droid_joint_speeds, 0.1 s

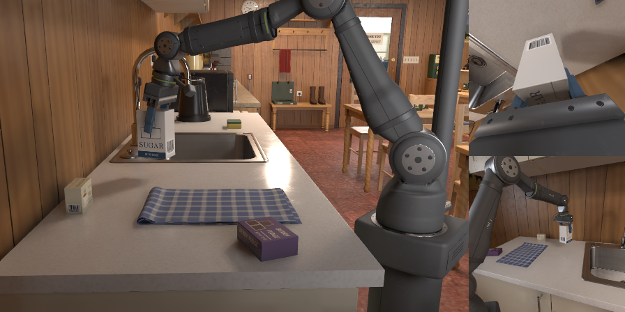R joints 65 37 64 0 64 0, 306 -610 138, 11 -23 -97, 91 42 0, 59. Camera 1038 347 330, -72 -65 -23, -67 74 1

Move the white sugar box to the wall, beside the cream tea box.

[-0.18, 0.18, -0.30, 0.04, 0.13, -0.18, 0.51]
